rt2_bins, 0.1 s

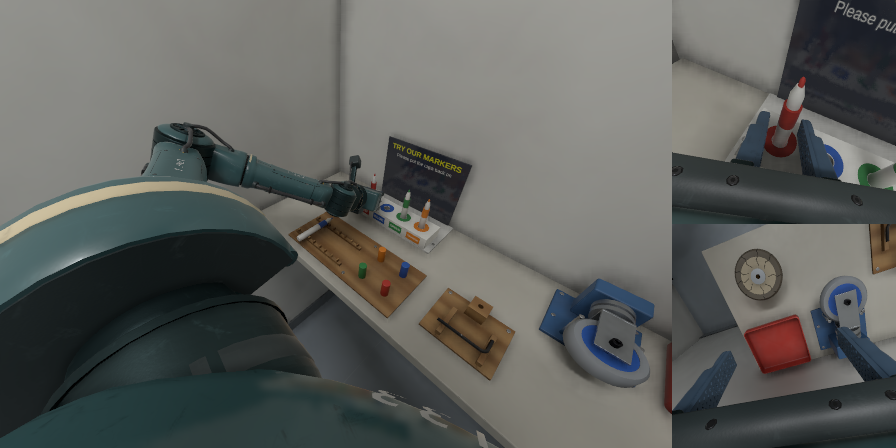R 508 -204 266, 0 0 -100, 0 100 0, 110. L 546 476 61, 85 30 -43, 33 -94 0, 32. Base. Head 51 41. Camera 82 66 479, 47 59 -66, 78 -62 0

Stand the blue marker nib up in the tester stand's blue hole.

0 128 128 128 128 128 128 0 128 128 128 128 128 128 182 128 128 128 128 128
